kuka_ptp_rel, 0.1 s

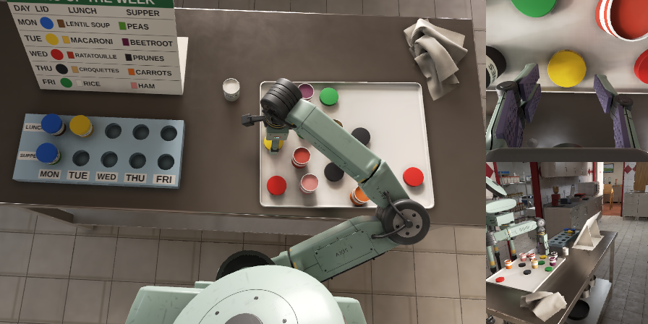R joints 70 101 -73 122 -71 98 -39, 610 -49 53, 0 1 -100, -100 -6 0, 66. Torso joints 618. Base. Camera 236 6 1129, 27 2 -96, 6 -100 -1

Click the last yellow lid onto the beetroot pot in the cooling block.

PTP_REL {A1 0.04, A2 -0.06, A3 -0.08, A4 0.18, A5 -0.07, A6 -0.08, A7 0.10}
